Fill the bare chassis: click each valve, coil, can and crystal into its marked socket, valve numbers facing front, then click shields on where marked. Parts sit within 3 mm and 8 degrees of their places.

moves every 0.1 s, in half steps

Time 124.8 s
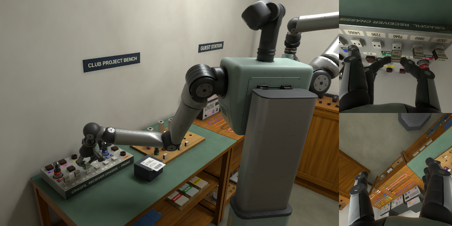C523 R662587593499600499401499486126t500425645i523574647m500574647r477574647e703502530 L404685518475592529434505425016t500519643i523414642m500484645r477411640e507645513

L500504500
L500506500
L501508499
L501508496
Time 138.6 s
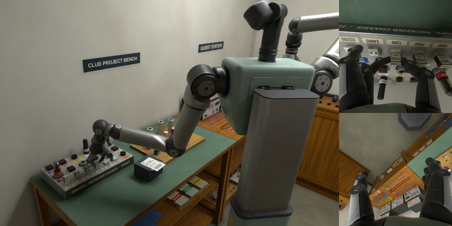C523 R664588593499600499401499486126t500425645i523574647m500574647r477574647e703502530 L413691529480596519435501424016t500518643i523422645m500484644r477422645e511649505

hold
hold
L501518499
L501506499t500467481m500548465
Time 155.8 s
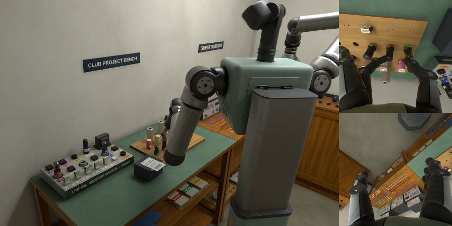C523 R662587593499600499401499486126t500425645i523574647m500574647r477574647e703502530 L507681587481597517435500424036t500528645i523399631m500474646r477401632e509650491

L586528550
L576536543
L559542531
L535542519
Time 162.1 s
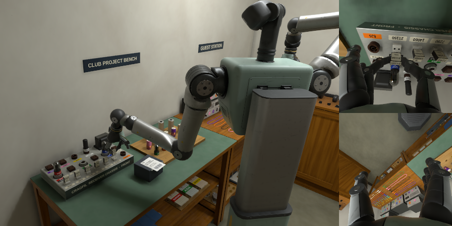C523 R662587593499600499401499486126t500425645i523574647m500574647r477574647e703502530 L431685550484596520434505425017t500519643i523418644m500485645r477420645e520651503

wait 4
L501498499
hold
hold
L501500499
hold
hold
hold
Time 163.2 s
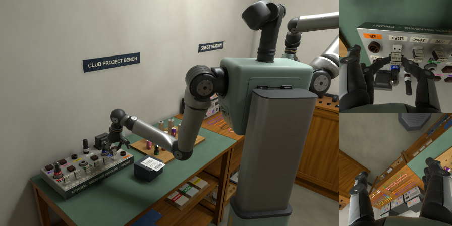C523 R662587593499600499401499486126t500425645i523574647m500574647r477574647e703502530 L431685550483596520434505425017t500519643i523418644m500485645r477420645e520651503

L500504497497498500500
L500510497496498501500
L500510497
L499508499
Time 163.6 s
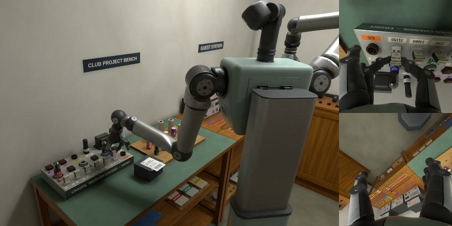C523 R662587593499600499401499486126t500425645i523574647m500574647r477574647e703502530 L431687550483597518435503424017t500519643i523418644m500485645r477420645e519651501

L500508500
L501508499
L500508497
L500508497
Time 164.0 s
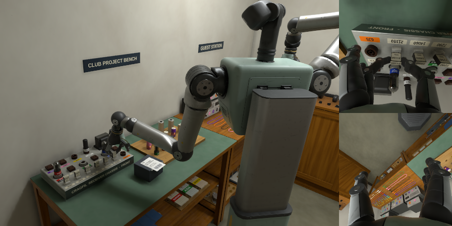C523 R662587593499600499401499486126t500425645i523574647m500574647r477574647e703502530 L431689550483597518435503424017t500519643i523418644m500485645r477420645e520651501

hold
hold
hold
L501512499
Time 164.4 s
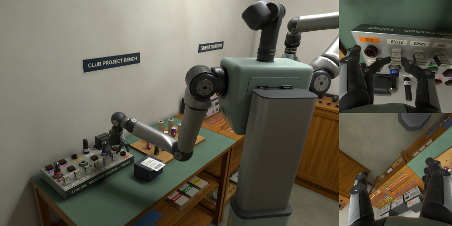C523 R662587593499600499401499486126t500425645i523574647m500574647r477574647e703502530 L431690550483597518435503424017t500519643i523418644m500485645r477420645e520651501

L501524499
L501528499499500499500
L501534499
hold
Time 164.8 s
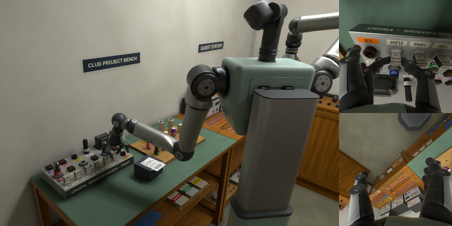C523 R663588592499600499401499486126t500425645i523574647m500574647r477574647e703502530 L431691550481596519435502424016t500518642i523418644m500484644r477420645e520651501

L501532499
hold
hold
L501518499
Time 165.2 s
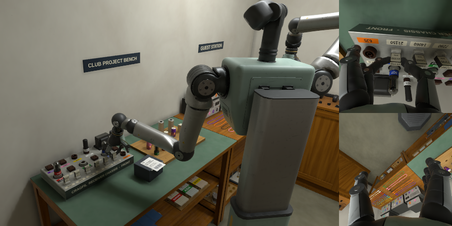C523 R663588593499600499401499486126t500425645i523574647m500574647r477574647e703502530 L431691550481596519435502424016t500518642i523418644m500484644r477420645e520651501

L501506499t500467481i500501500m500548465r500501500
L501500499t500470484m500545470
L501494499t500472486i500502500m500542473r500502500
L501492499t500473487i500503501m500540475
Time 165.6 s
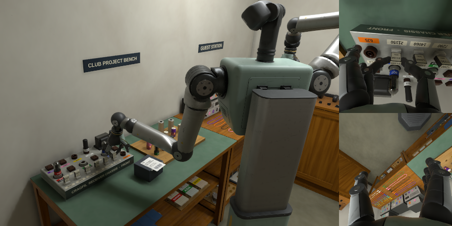C523 R662587593499600499401499486126t500425645i523574647m500574647r477574647e703502530 L431690550483597518435503424017t500519643i523421644m500484645r477422645e520651501

L501494499t500475488m500538477
Lt500476489m500536479
Lt500477490m500534481
Lt500483493m500526488
L501498499t500494498m500509497
Lt500500499m500501500
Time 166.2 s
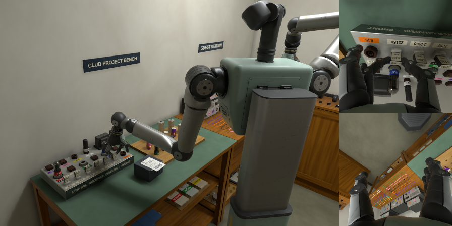C523 R662587593499600499401499486126t500425645i523574647m500574647r477574647e703502530 L431690550483597518435503424019t500520644i523422645m500484646r477423645e520651501

L501486499t500501500m500500499
L503472500m500500499
L513462510t500500499m500500499
L525462523t500502500i500497498m500496500r500497499
